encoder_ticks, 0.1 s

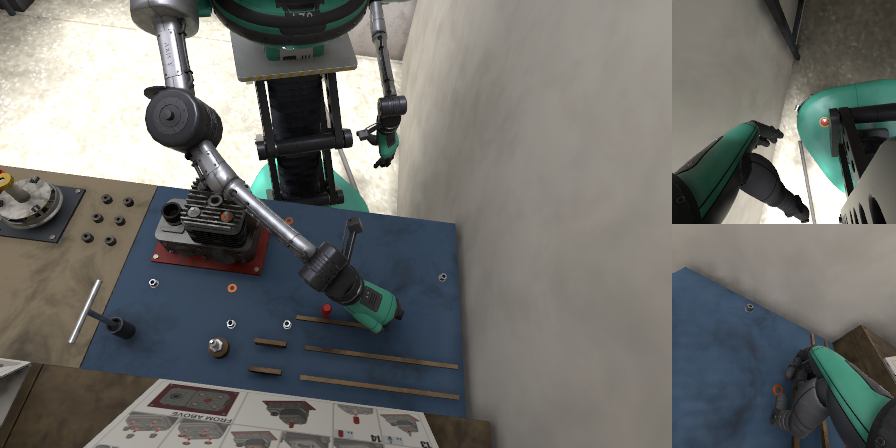R joints 68 8 -73 47 79 -46 -24, 608 45 794, -5 3 -100, 57 82 0, 12, tips 17 28 106, 17 67 107, 6 44 74, -10 40 66, -21 39 59. L joints -49 5 0 124 1 -75 34, 73 212 636, -60 -27 -76, -63 -43 65, 96, tips 15 12 123, 21 -106 124, 4 -106 125, -13 -107 122, -28 -104 102. Torso joints 269. Base. Camera 779 -118 1522, -46 16 -87, 23 97 6
2816,2137,1217,2588,2946,1520,1771,12,17,28,106,17,67,107,6,44,74,-10,40,66,-21,39,59,1495,2103,2048,3457,2054,1192,2436,96,15,12,123,21,-106,124,4,-106,125,-13,-107,122,-28,-104,102,269,0,0,2048

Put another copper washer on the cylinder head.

2803,2118,1221,2549,2949,1535,1743,12,17,28,106,17,67,108,6,44,74,-10,40,66,-21,39,59,1495,2103,2048,3457,2054,1192,2436,96,15,12,123,21,-106,124,4,-106,125,-13,-107,122,-28,-104,102,269,0,0,2048
